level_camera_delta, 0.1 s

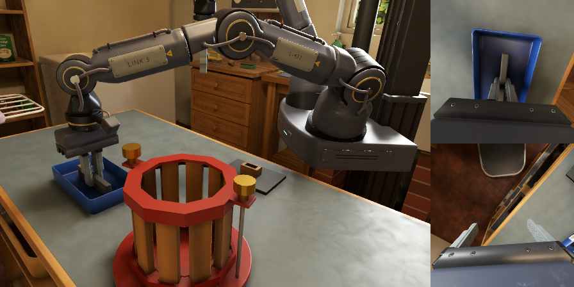R -32 158 992, 0 100 0, -1 0 -100, 110. L -254 337 573, 0 100 0, -68 0 -74, 11. Base. Camera 1180, 1 40 92, 100 -3 0

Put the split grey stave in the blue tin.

R500500500500500500500 L500500500500500500517 B500500500
